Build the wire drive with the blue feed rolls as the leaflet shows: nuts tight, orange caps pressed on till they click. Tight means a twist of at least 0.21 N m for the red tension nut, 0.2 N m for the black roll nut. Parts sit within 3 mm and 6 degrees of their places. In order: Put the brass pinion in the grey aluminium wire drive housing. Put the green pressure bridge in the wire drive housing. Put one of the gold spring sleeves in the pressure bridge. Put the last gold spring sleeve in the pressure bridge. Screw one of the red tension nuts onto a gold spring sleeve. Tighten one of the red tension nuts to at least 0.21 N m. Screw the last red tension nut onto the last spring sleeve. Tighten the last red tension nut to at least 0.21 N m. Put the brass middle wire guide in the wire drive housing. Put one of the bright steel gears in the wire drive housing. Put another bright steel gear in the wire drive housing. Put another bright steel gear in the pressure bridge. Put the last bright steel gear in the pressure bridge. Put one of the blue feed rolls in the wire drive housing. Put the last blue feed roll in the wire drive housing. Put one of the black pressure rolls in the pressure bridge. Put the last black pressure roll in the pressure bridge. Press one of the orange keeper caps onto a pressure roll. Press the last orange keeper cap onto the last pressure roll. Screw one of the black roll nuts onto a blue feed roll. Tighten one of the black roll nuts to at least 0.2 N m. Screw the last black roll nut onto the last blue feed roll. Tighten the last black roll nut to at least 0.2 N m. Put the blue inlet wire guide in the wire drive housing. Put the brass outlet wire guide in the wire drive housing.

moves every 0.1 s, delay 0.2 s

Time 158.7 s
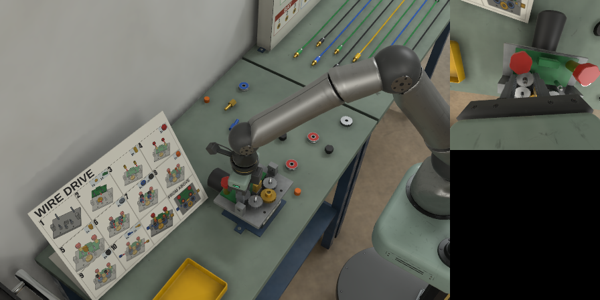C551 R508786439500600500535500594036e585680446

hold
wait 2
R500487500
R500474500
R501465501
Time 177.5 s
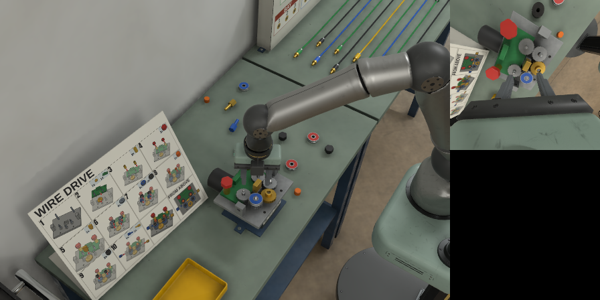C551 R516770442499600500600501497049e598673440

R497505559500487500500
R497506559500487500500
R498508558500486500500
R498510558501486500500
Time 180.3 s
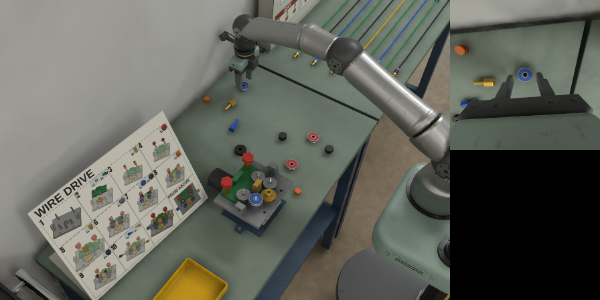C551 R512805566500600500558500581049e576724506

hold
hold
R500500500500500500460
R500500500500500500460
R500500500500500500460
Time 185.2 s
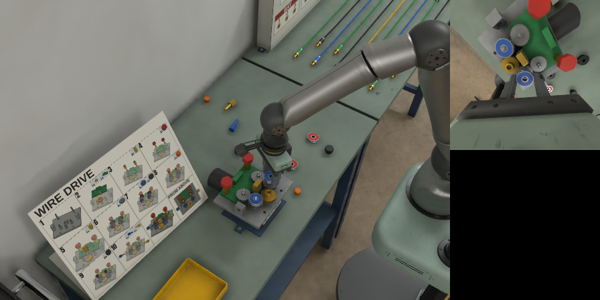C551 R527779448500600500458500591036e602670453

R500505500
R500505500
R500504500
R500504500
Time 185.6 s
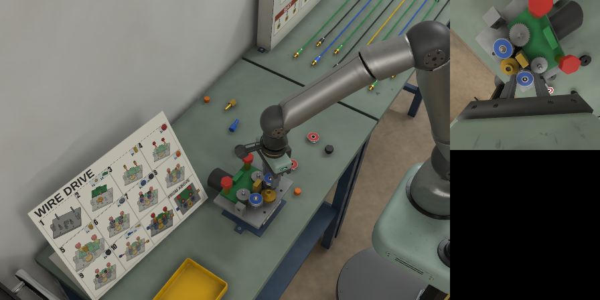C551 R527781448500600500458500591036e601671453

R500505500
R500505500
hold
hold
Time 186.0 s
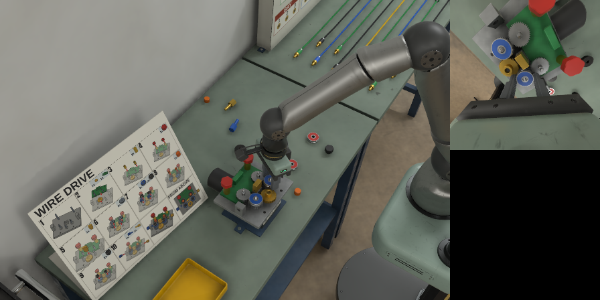C551 R527783448500600500458500591036e600672454

R500501500500500500510
R500501500500500500505
hold
hold
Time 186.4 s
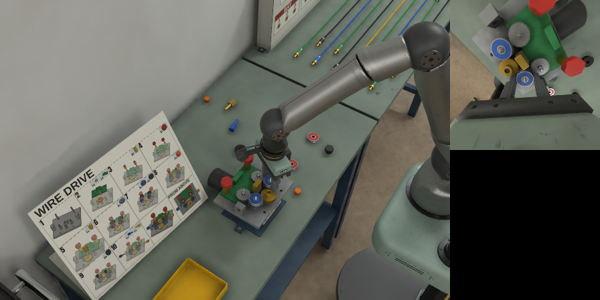C551 R527783448500600500458500591046e600672454

R500499500
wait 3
R500489500
R500479501
R501476505500499500500
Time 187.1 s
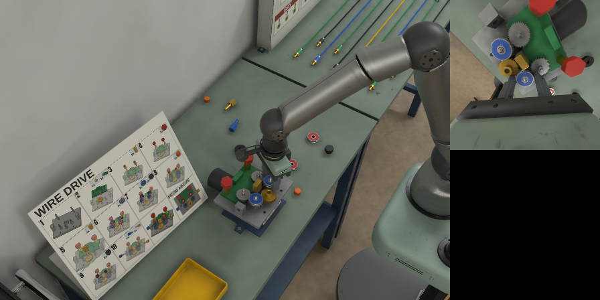C551 R527783448500600500458500591041e600672454

R502479512500497500508
R504481528500493500500
R505486542500489500500
R506500545500488500500
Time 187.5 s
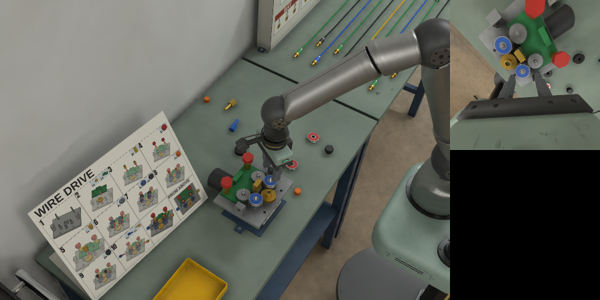C551 R527774451500600500456500590050e605669454

R505516541500489500500
R504534533500491500500
R503546524500493499500
R502550513
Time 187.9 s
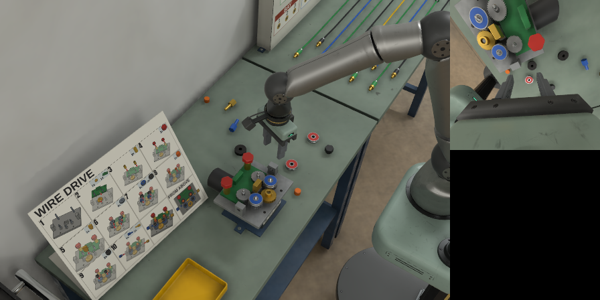C551 R530773469500600500442500581049e607669459

R501547506
R501536501500500501500
R500523500
R500511500
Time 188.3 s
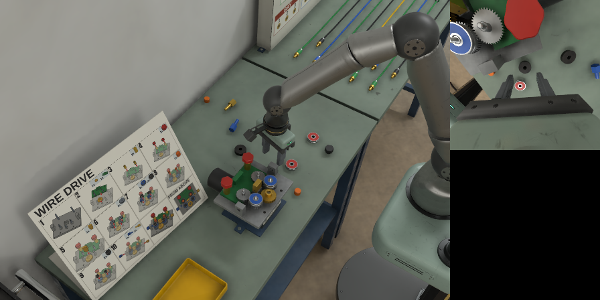C551 R531794476501600500437501578049e597675466

hold
R500500500
hold
R500502500
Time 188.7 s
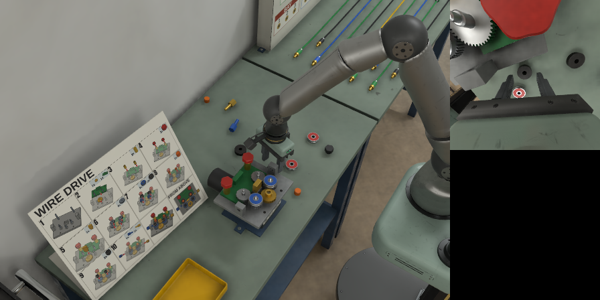C551 R531801476500600500437500577049e593677467

R500510499
R500519499
R500519499
R501514500
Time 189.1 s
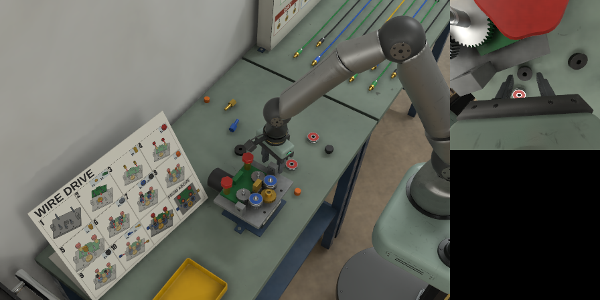C551 R531804476500600500437500577049e592678467

R501507500
R500502500
hold
R500499500500500500460
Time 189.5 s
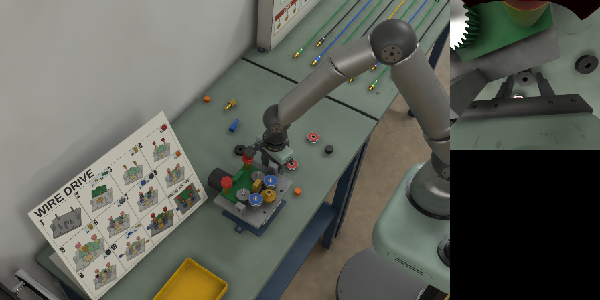C551 R531809476500600500437500577049e589681468

R500500500500500500460
R500500500500500500462
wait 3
R500490500
R500478500
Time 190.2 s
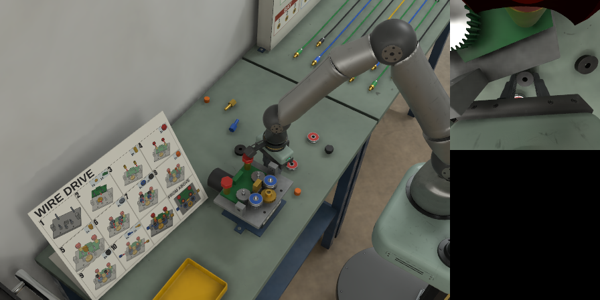C551 R531809476500600500437500577036e589681468

R500461500
R499448499
R497441495500502500500
R494443490500506499500
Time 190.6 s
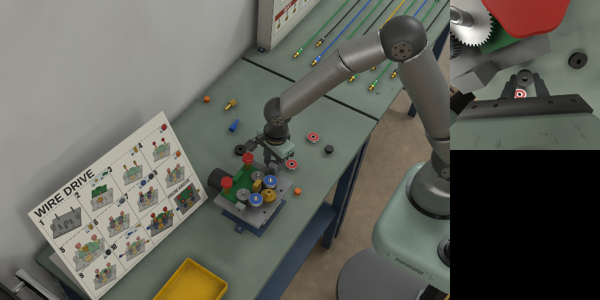C551 R531799476500600500437500577036e595677467

R487452478500514499500
R480463467500520500500
R475475459500524500500
R474485456500527500500
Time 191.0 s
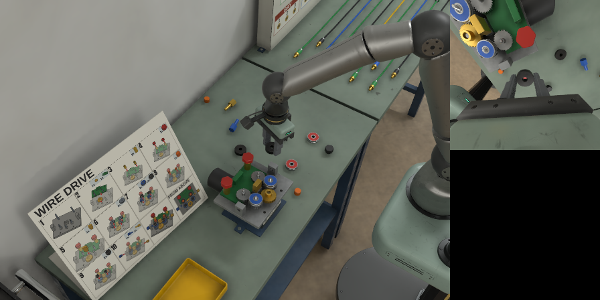C551 R528775470500600500446500584036e605670460

R473494454500528500500
R474501456500527500500
R477510463499523500500
R482518471499517501500
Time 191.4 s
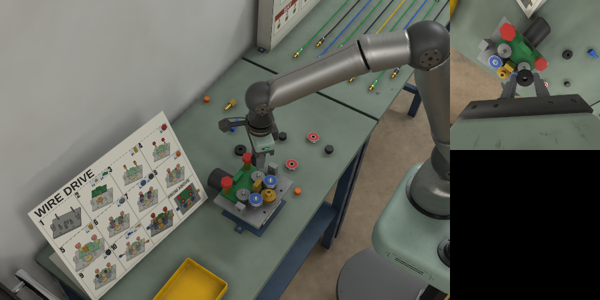C551 R516767451500600501483500599036e599672453

R490521484500510501500
R497520495
R500512500
R501504501
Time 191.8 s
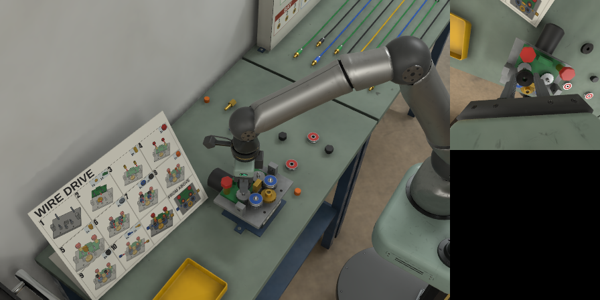C551 R508774439500600500510500600036e590677449

hold
hold
hold
R500500500
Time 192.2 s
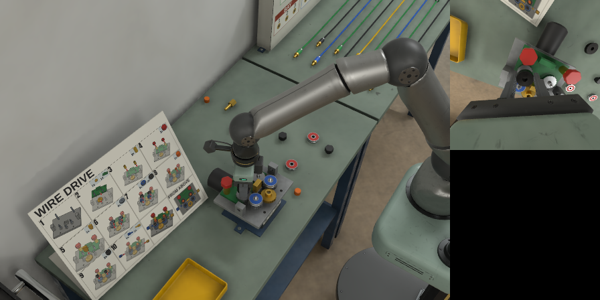C551 R508777439500600500510500600036e589678449

R499501500
R499503500
R500504500
R501504500
R500504500
R500504500
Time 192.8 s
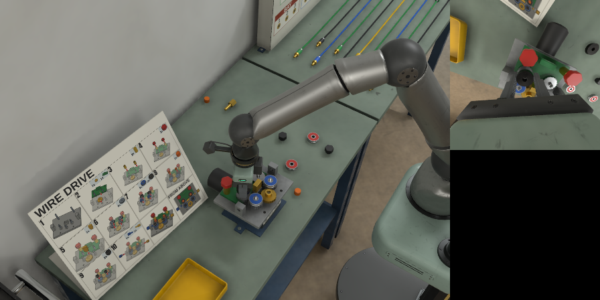C551 R508778439500600500510500600036e588678449

R500505500
R500505500
R500505500
R500504500
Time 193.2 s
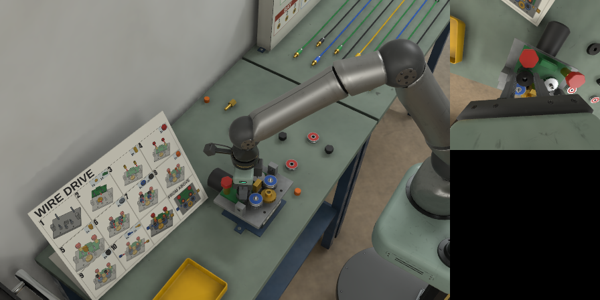C551 R508780439500600500510500600036e587679449

R500504500
R500504500
R500504500
hold
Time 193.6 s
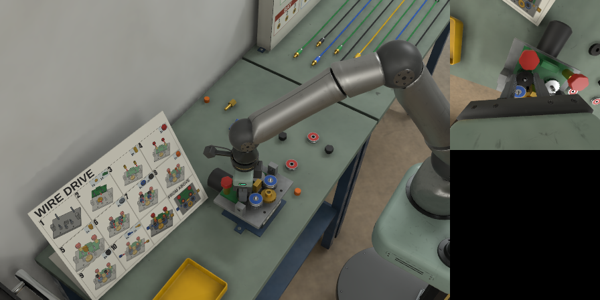C551 R508782439500600500510500600036e586679449

R500502500
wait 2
R500501500500500500510
R500501500500500500505
R500500500
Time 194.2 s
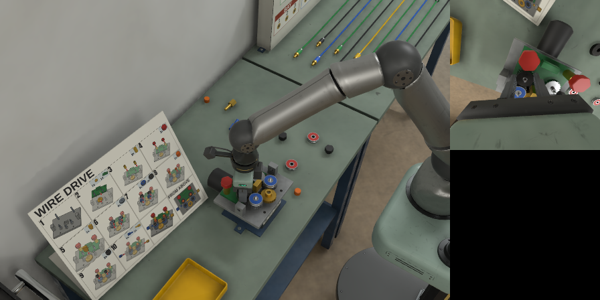C551 R508783439500600500510500600036e586680449

hold
hold
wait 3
R500489500
R500478501
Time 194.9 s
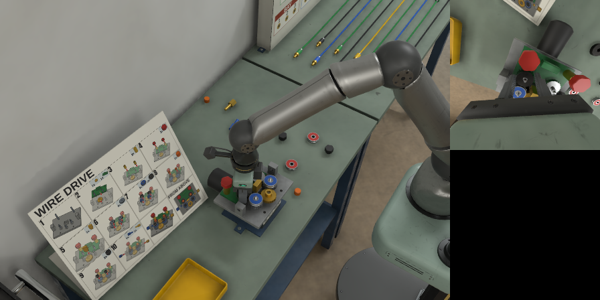C551 R508783439500600500510500600041e586680449

R500474508500502500500
R499477519500505500508
R499481536500509500500
R499486551500513500500
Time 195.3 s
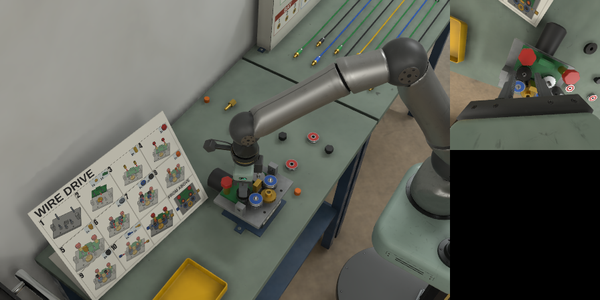C551 R508776440500600500511500599041e589677449

R499493559500516500500
R499500560500516500500
R499508559500515500500
R499517557500515500500
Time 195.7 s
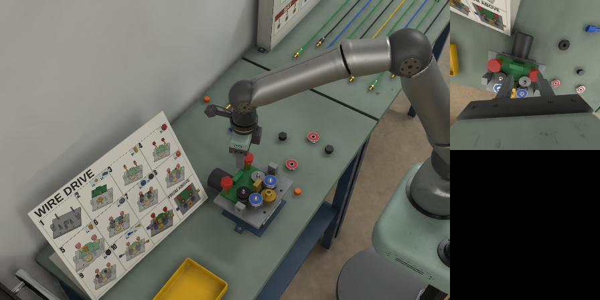C551 R508769461500600500529500596049e592676455

R499529552500514500500
R499539545500512500500
R499548533500508500500
R500551521501505500500
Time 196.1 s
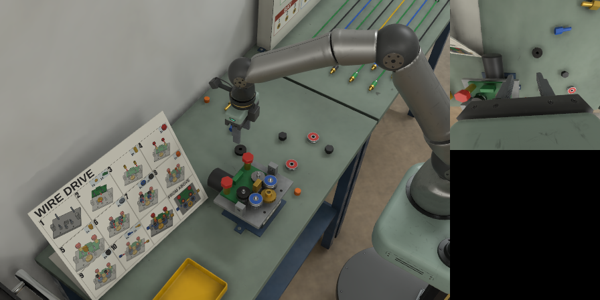C551 R508777486500600500550500586049e587681464

R500542510501503500500
R500528503
R500514501
hold
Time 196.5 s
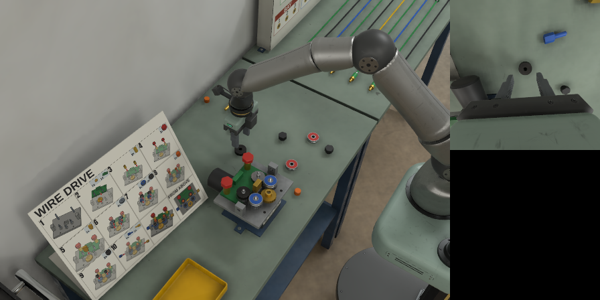C551 R508797496501600500558500581049e579689470

hold
hold
R500510499
R500520499
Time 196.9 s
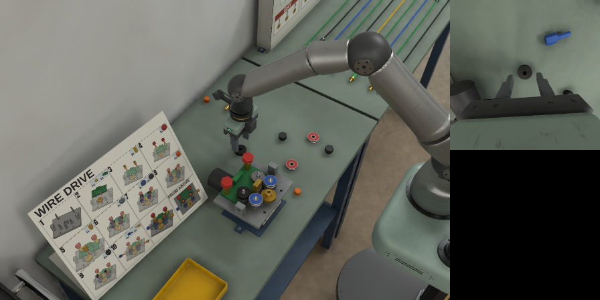C551 R508801496500600500558500581049e578691471

R500520500
R500513500
R500506500
hold
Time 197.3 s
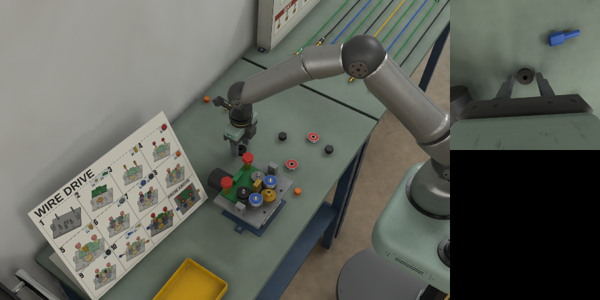C551 R508808496500600500558500581049e575694471

hold
R500500500500500500460
R500500500500500500460
R500500500500500500460
R500500500500500500490
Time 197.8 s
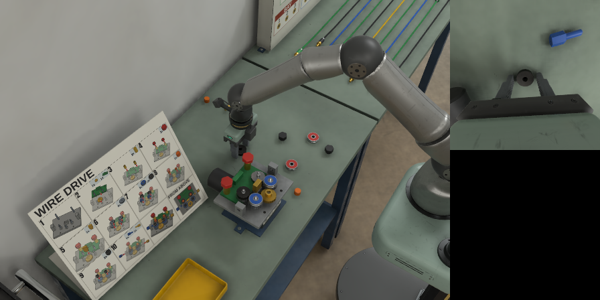C551 R508809496500600500558500581045e575694472

R500500500500500500490
R500500500500500500490
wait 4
R500489500
R500476499
R501459495500501500500
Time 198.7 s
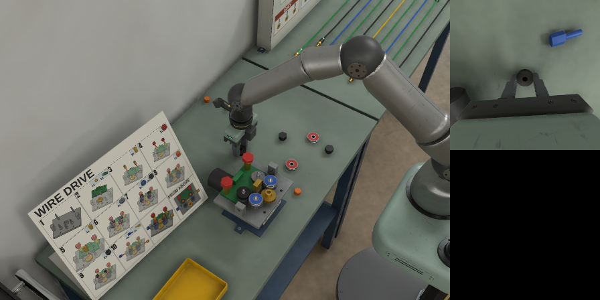C551 R508808496500600500558500581034e575694472

R503448490500502500500
R505445482500503500500
R507448473500504500500
R510454464500506499500
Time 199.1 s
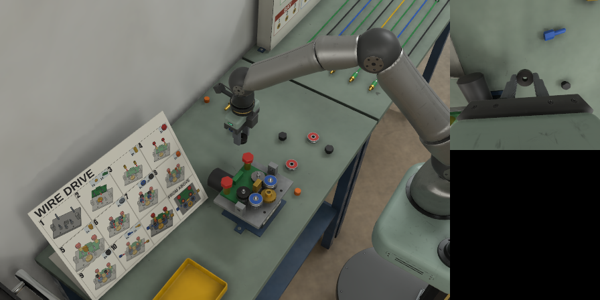C551 R509789493500600500560500580034e581686468

R512461457499508499500
R512471451499509500500
R513479448500509500500
R514489449500509500500
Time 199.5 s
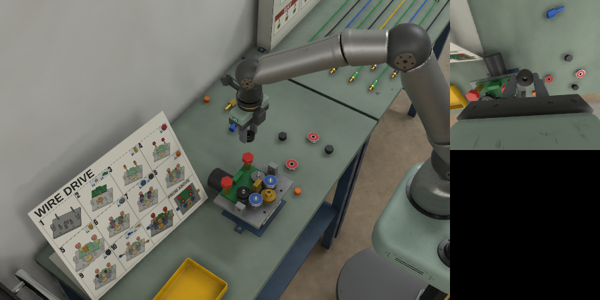C551 R513770476500600500568500573034e592676458

R513499454500508500500
R508511471500505499500
R503521488
R500525497499500500500
